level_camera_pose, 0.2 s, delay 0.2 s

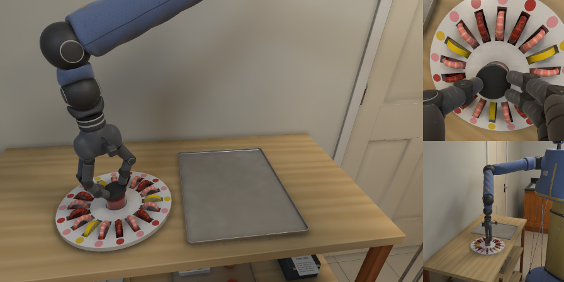R -246 477 598, 10 99 7, -76 12 -64, 34, tips 0 -27 176, 15 29 178, -15 29 178. Base. Camera 567, 2 49 87, 100 -3 0
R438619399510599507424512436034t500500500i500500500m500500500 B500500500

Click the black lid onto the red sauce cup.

R437621399509599507424511436019t500507498i500495499m500495499
